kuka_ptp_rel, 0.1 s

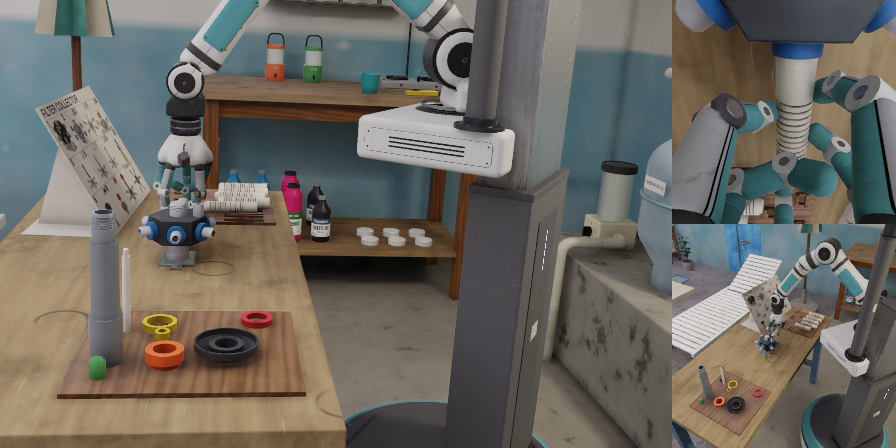R joints -35 41 103 -1 35 53, 495 302 66, 0 -1 -100, 95 -30 1, 57, tips 0 -19 148, 41 -10 149, 19 19 148, -37 51 147, 20 7 93. Torso joints 667. Base. Camera -481 1528 482, 44 -86 -27, -88 -47 6

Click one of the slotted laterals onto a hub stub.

GRIP(67.0)
SET_thumb({thumb_x 0.0, thumb_y -9.0, thumb_z -0.3})
SET_index({index_x 13.6, index_y -3.4, index_z 1.5})
SET_middle({middle_x 4.6, middle_y 3.8, middle_z -0.3})
SET_ring({ring_x -7.7, ring_y 9.4, ring_z 0.5})
